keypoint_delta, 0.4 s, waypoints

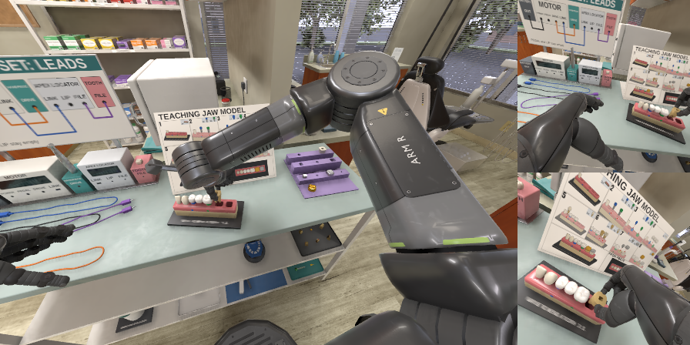R -122 398 354, -1 100 1, 6 -1 100, 10, tips 15 29 124, 15 64 125, 6 45 63, -10 43 56, -22 41 51. L -369 340 145, 58 71 41, 58 0 -81, 96, tips 15 12 123, 21 -106 124, 4 -106 125, -13 -107 122, -28 -104 102. Base. Head -21 39. Camera 512, 1 66 75, 100 -2 0

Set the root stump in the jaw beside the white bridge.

R503515498499500515498500495t501512497i502486496m500500500r500500500l500500500 L500500500500500500500500500 B500500500
